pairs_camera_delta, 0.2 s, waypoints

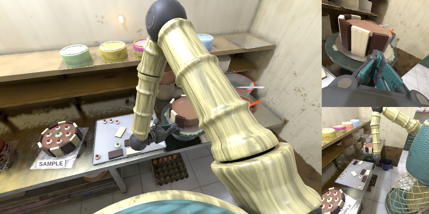R 69 118 792, 75 -17 64, 62 54 -57, 0. Base. Camera 1641, 0 -73 -69

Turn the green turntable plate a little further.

position x=+6 y=+10 z=+18 rotation rx=-0.4 ry=-0.1 rz=+0.2 | base forward=+0 left=+0 turn_left=+0.0
